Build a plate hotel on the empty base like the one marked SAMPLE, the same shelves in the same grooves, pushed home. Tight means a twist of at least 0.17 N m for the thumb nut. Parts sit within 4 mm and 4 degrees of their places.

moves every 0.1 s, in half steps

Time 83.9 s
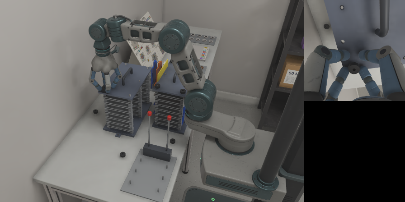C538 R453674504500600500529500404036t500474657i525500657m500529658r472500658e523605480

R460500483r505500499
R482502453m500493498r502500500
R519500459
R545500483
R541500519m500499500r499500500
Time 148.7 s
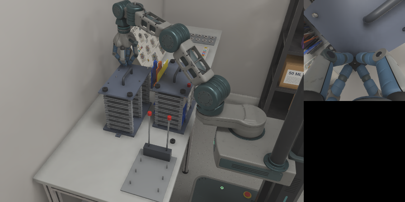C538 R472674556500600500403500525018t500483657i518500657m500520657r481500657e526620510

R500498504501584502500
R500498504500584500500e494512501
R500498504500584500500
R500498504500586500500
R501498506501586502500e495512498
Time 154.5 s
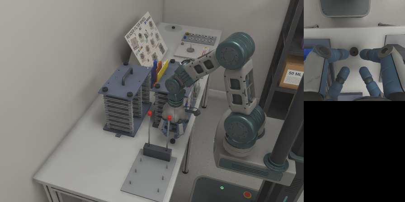C538 R527718478500600499409500458039t500471657i528500657m500529658r472500657e567602449

R502544499
R500518500500498500500
hold
hold
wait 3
R499498498
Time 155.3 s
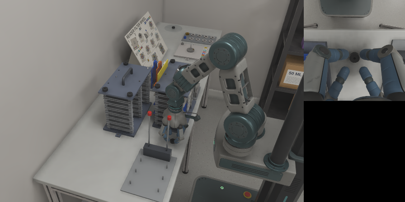C538 R528726478500600500411500455039t500471657i528500657m500529658r472500657e563604452

hold
hold
hold
R499512503
R499524503500502500500
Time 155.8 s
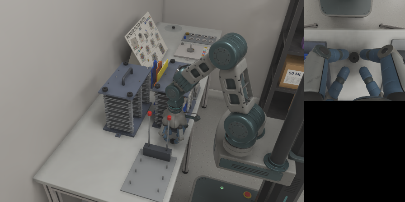C538 R528726478500600500411500455039t500471657i528500657m500529658r472500657e563604452

R501528502
R500522500e491514508
R500514500
R500504500
hold
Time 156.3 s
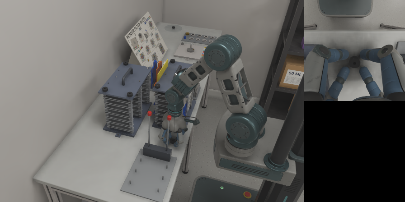C538 R528731478500600500410500456039t500471657i528500657m500529658r472500657e560606454

hold
Rt500505500i495500500m500495500r505500500
hold
Rt500505500m500495500
Rt500505500i495500500m500495500r505500500
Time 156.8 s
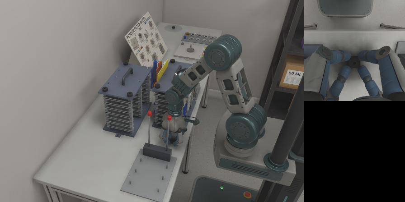C538 R528731478500600500410500456028t500476658i524500657m500524658r476500657e560606454

Rt500505500i495500500m500495500r505500500
Rt500505500i495500500m500495500
Ri495500500m500494500r505500500
Rt500503498i495500498m500495497r504500498
Rt500507496i489500494m500488494r511500494
Rt500512493i482500490m500482489r517500490
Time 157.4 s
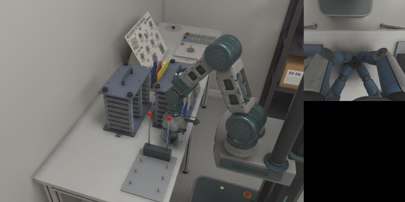C538 R528731478500600500410500456021t500480657i520500658m500520658r480500657e560606454

R500496500m500482490r518500490
R500470500
R496440500501498502500t500510495r516500492
R482420499501496502500
R468410501503494503500i483500491
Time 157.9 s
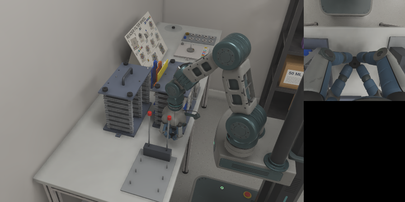C538 R526720478499600501411499454019t500481656i519500657m500520657r481500656e567602449

R453402503504494505500
R444398503505494507500
R435398502505494507500
R431396502506494508500
R430394505506494508500
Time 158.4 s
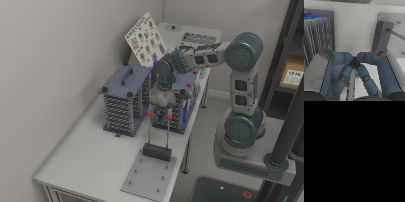C538 R513696479494600505413497450019t500481656i519500657m500519657r481500657e573599442

R431394511508492508500
R433396523510488507500
R442400537510486507500
R459408562509480505500
R478424588510474502500
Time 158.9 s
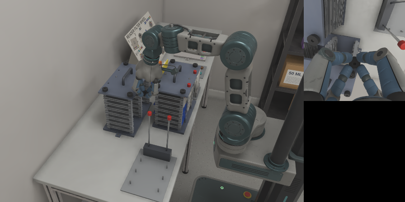C538 R496666488486598513421496439019t500481656i519500657m500519657r481500657e568599445

R502450608511470500500
R521472617510468498500
R526486624508468494500
R523496627502470490500e454514570
R510508627496472486500
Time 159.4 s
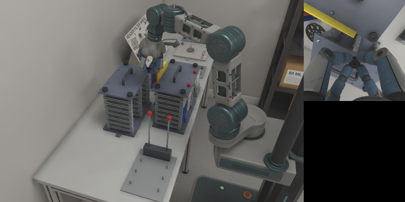C538 R500658518486598515441504419019t500481656i519500657m500519657r481500657e560600458

R500516624490476482500
R488526621486478482500
R484536608482480484500
R490544572486486489500
R496546535493492494500
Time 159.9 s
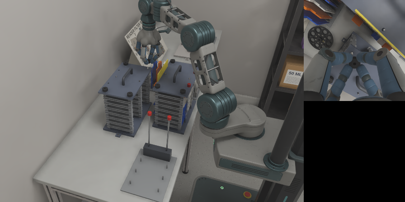C538 R499664545498600502457501410019t500481656i519500657m500519657r481500657e544608489

R497530508
hold
hold
hold
hold
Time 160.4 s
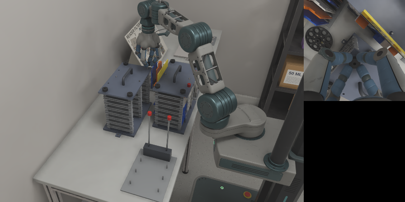C538 R499670548500600500460500409019t500481656i519500657m500519657r481500657e543610491

R499500498500498500500
R499502498t500509496i482500490
R498506496502500499500
R501508497
R499510498e499494494
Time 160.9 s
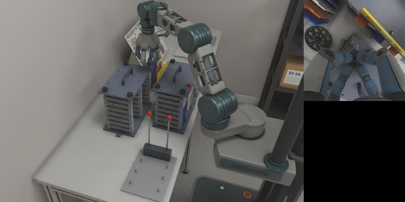C538 R499671547500600500460500408019t500481657i519500657m500519657r481500657e542611489

R500510500
R500510500
R499506498
hold
R500502500
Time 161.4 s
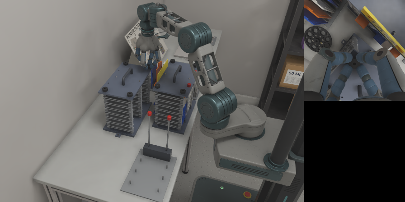C538 R499673547500600501460501408019t500481657i519500657m500519657r481500657e542610489

hold
hold
Rt500505498i491500496m500491496r508500496
Rt500499500i500500501m500500501r501500500
Rt500498500i502500500m500502500r498500500
Rt500496500i504500500m500504500r496500500
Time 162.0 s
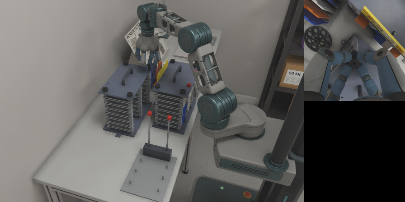C538 R499673547500600501460501408022t500479657i521500658m500521658r479500657e542610489

Rm500504499
hold
Rt500498500i502500500m500502500r498500500
Rt500498500i502500500m500502500r498500500
Ri502500500
R500502500
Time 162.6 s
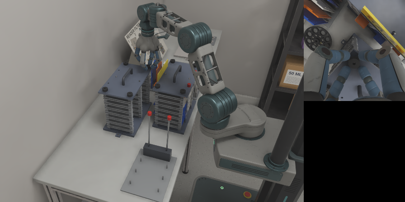C538 R499673547500600501460501408032t500475657i525500657m500525657r475500657e542610489

R505504491498500501500r499500500
R510502474
R519500483
R521500519
R507500545
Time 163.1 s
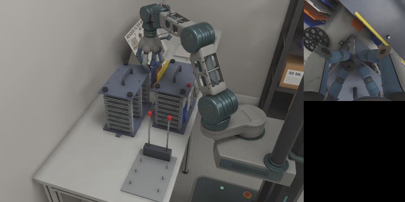C538 R502673547500600500460500408032t500474657i526500657m500526657r469500659e544609487

R479500546r506500498
R457500512r505500499
R457502477m500494499r502500500
R488502457
R523502457r499500500
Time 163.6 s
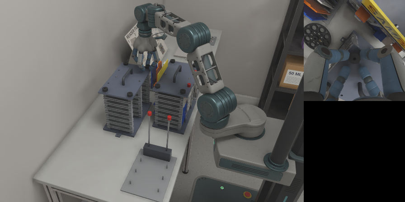C538 R496673546500600500460500408033t500474657i529500658m500526657r475500657e541610490

R543500488i496500499
R542500521t500505499
R510500542
R478502545r506500499
R458500514i501500500r505500499
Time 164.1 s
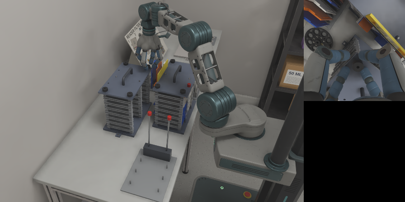C538 R499673550500600499460499408037t500474657i525500657m500530659r473500658e542610492

R459502476r502500500
R490500456i499500500
R522500455r499500500
R543500488i496500499
R543502523
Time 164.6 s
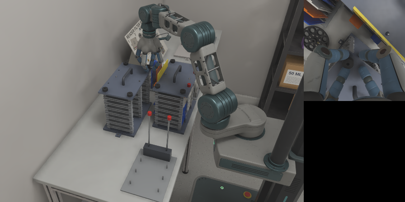C538 R501673544499600500461500408034t500473658i526500658m500526658r471500658e544608487

R510500544t500503499
R478502545r506500499
R458500514r505500499e473522523
R459502476r502500499
R489500455
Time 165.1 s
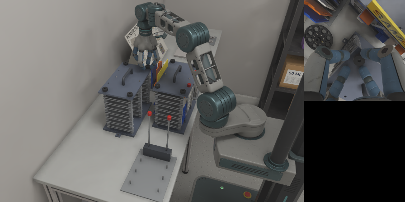C538 R496673547500600499460499408033t500475657i531500659m500526658r475500657e540611492

R522502455t500499500
R543500488i496500499r499500500
R543500523t500505499i499500500
R510500544t500504499
R478502545t500501500r506500499
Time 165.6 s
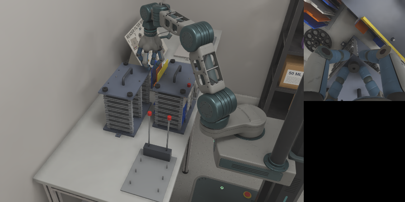C538 R501673549500600499460499408036t500474657i526500658m500529659r472500658e544609490

R458500514
R459502476r502500500
R490500456
R522500455r499500500
R542500486i496500499
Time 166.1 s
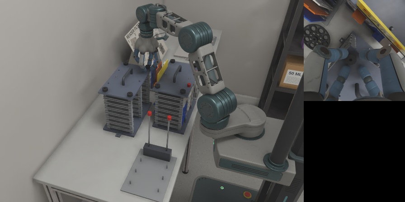C538 R497673545500600500460500408037t500470659i527500658m500526658r475500658e543609488

R543502523t500505498
R510500544
R478502545r506500499
R457500512r505500499
R459502476i501500500r502500499e484512489
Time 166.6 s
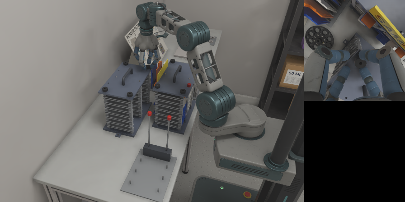C538 R497673550500600499460499408035t500475657i526500658m500529659r474500658e541610493

R490500456
R522500455i494500498
R543500488r499500500
R543502523i498500500
R510500542
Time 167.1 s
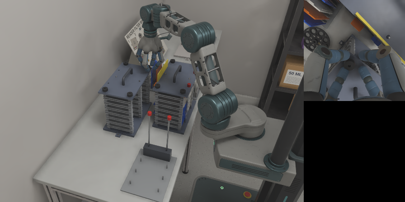C538 R502673547499600500461500408033t500474657i526500658m500526658r469500659e544608487

R478502545r506500499
R458500514r505500499
R459502476r502500499
R490500456r500500499
R522500455i495500498r499500500
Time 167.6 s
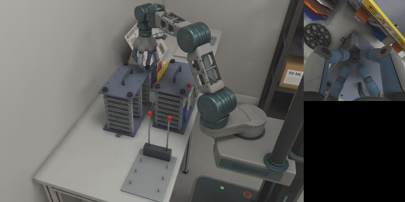C538 R496673546500600500460500408033t500474657i529500659m500526658r475500657e541610490

R542500486i496500498
R542502521t500505499i499500499
R510500542
R478502545r506500499
R458500514r505500499
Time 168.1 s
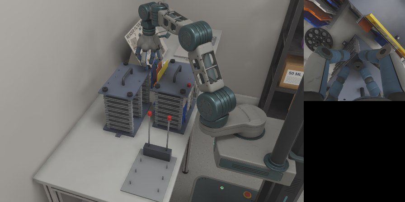C538 R499673550500600499460499408037t500475657i526500657m500530659r473500658e542610492

R459502476r502500500
R475500463
R485500472i494500499
Ri494500498
R500502500i495500499
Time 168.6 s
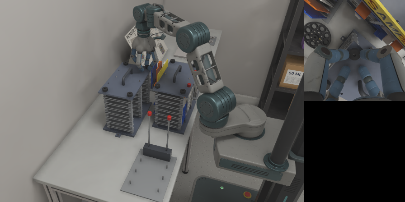C538 R494673546500600500460500408034t500473658i528500658m500526658r474500658e540610490

hold
Ri495500499
R504500498i495500498
R524500490t500503499i494500498
R546502484e529490467
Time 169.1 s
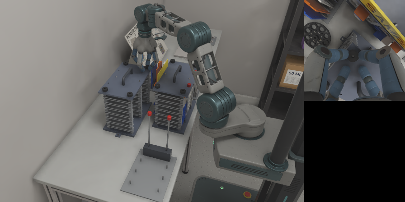C538 R497673545499600500460500408037t500470659i524500657m500526658r474500658e542609489

R551500506t500505498
R530498533t500506498i502500500
R493502549i503500501
R465502535t500499501r506500498
R456498493i502500501
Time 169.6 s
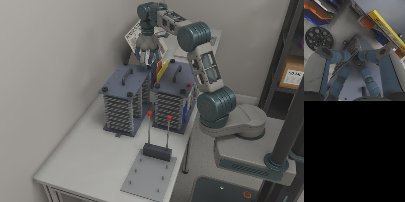C538 R497674550500600499460499408034t500475657i527500658m500529659r474500658e542611493

R471500463r501500499
R506500454t500499500
R536502469i494500498
R545502504i498500499r499500500
R529500535t500505498
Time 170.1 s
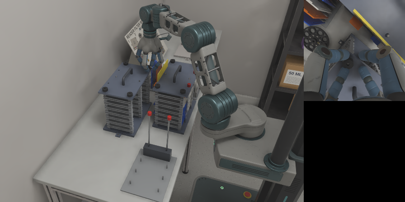C538 R501673545499600500461500408033t500473658i526500657m500526658r469500659e544608487

R495500548t500502499r504500499
R467500534
R454500494
R469502464t500499500m500494498r501500500
R505500452m500498499
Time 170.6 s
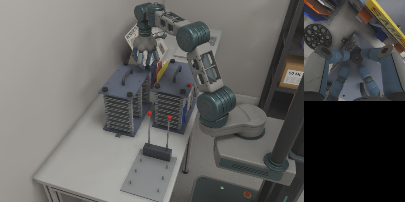C538 R496673548500600499460499408033t500475657i531500659m500526658r474500657e541610491

R536502467i494500498
R548502505i497500499e521496489
R531500535t500506499i499500500
R494500546t500503499i495500498m500495498r509500497
R465500535t500501500i500500501m500501500r506500498
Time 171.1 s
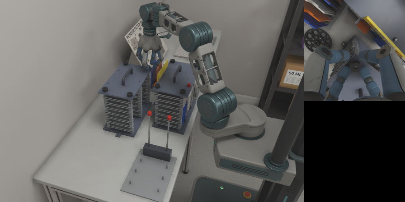C538 R501674549500600499460499408034t500475657i525500657m500528658r473500658e543610491

R456500495i501500500m500498499
R469502464t500499501m500495499
R505500452i497500499
R533498466i494500498m500499500r499500500
R530500498
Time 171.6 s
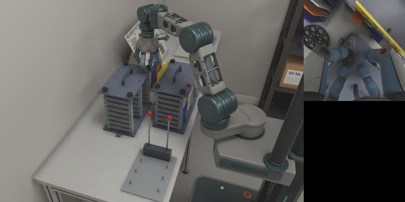C538 R500674544500600500460500408036t500471659i526500657m500526658r474500657e543609487

R504498518t500506498i499500500
R490500522t500503498r501500500
R497500512t500501499
R501498502
Rt500499501
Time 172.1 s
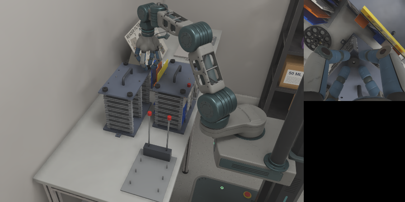C538 R499673547500600500460500408032t500475657i526500658m500526657r474500658e542609490

Rt500503501i495500500m500495500r505500500
Rt500504500
Rt500505500i495500500m500495500r505500500
Rt500505500i495500500m500495500r505500500
Rt500505500i495500500m500495500r505500500
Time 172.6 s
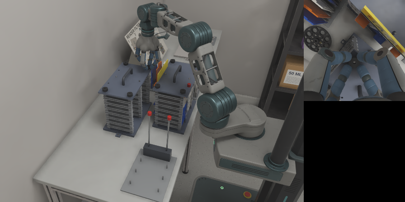C538 R499673547500600500460500408022t500479658i521500658m500520658r480500658e542609490

Rt500501500i499500500m500499500r501500500
Rt500505497i492500496m500493496r508500496
Rt500509495i485500492m500486492r514500492
R500502500500506500500t500513493i481500489m500481489r519500489
R500500500500534500500t500512494i482500490m500482491r518500491
R500500500500566500500m500483491r517500491
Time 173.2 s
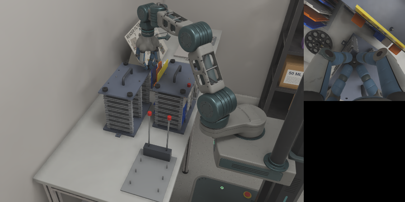C538 R499673547500600500445500416018t500481657i519500657m500518657r482500657e542609490

R500500500500582500500
R500500500500586500500e497508499
R500500500500586500500
R502500499500586500500
R500502500500586500500
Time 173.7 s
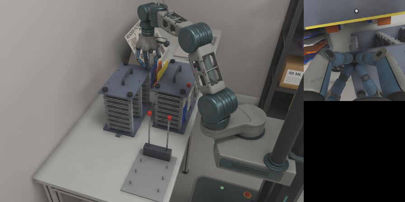C538 R499673547499600501404500472014t500483656i517500656m500516656r483500656e542610489

R500504500497586499500t500505498i490500496m500491496r510500496
R500508500497586499500i495500498r505500498
R500508500499586498500t500502499i494500497m500494497r506500497
R500510500500586500500i492500496m500492496r508500496
R500510500498586501500t500504498i491500495m500491495r509500495
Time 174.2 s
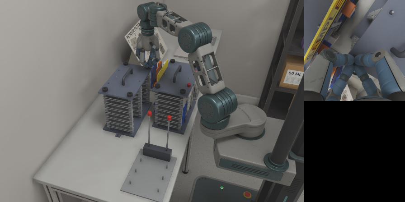C538 R499672547500600501416499555006t500487654i513500654m500512654r487500654e542610489

R500510500498584501500i490500495m500490495r510500495
R500508500497584499500t500505497i490500494m500490494r511500494e499510503
R500510500499586498500
R499510498500586500500t500505497i489500494r511500494
R499510498498586501500
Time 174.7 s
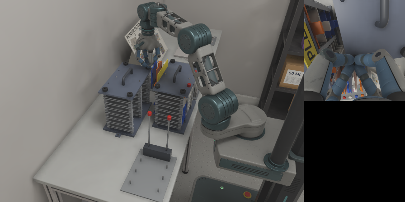C538 R499672547500600501479499598006t500487654i513500654m500512654r488500654e542611489

R499510498498586501500
R499508498499586498500t500505498
R499508498499586498500m500490495
R499510498498586501500
R499510498498582501500
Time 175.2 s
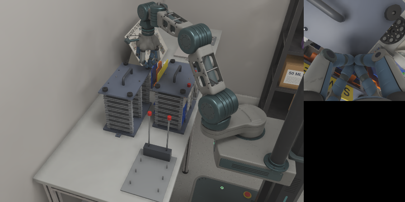C538 R499672547499600500554500584007t500487654i513500654m500512654r487500654e542611489

R499510498500562500500
R499510498500542500500
R499508498500530500500
R499508498497528499500
R497510499497528499500
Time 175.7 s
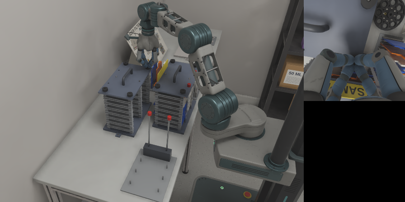C538 R499672547500600500579500561006t500487654i513500654m500512654r488500654e542611489

R499510498500528500500
R499510498500530500500
R497510499499530498500
R497510499497530499500
R497510499500530500500
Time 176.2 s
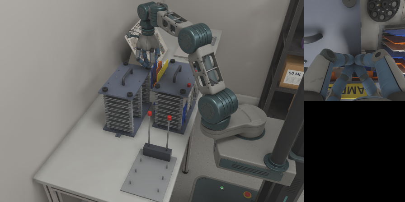C538 R499672547500600500593500536007t500486654i513500654m500512654r487500654e542611490

R499510498500528500500
R497510499500532500500
R497510499497552499500
R497510499497572499500
R497510499500582500500
